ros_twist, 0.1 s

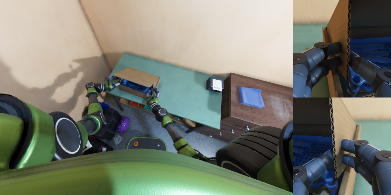R 537 -18 900, 98 -4 -20, -4 -100 0, 0, tips 0 -9 145, 12 6 145, -12 5 146. L 631 276 898, 82 -54 -20, -55 -83 0, 0, tips 0 8 145, 12 -7 145, -12 -7 146. Base. Camera 93 6 1661, 44 3 -90, 7 -100 0

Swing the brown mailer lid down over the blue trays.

right_twist: {linear: {x: 0.000, y: 0.000, z: 0.000}, angular: {x: 0.00, y: 0.00, z: 0.00}}
right_gripper: {position: 0.000}
right_thumb: {thumb_x: 0.000, thumb_y: -0.153, thumb_z: 0.096}
right_index: {index_x: 0.000, index_y: 0.135, index_z: 0.058}
right_middle: {middle_x: 0.000, middle_y: 0.116, middle_z: 0.065}
left_twist: {linear: {x: 0.000, y: 0.000, z: 0.000}, angular: {x: 0.00, y: 0.00, z: 0.00}}
left_gripper: {position: 0.000}
left_thumb: {thumb_x: 0.000, thumb_y: 0.000, thumb_z: 0.000}
left_index: {index_x: 0.000, index_y: 0.000, index_z: 0.000}
left_middle: {middle_x: 0.000, middle_y: 0.000, middle_z: 0.000}
cmd_vel: {linear: {x: 0.000, y: 0.000}, angular: {z: 0.00}}
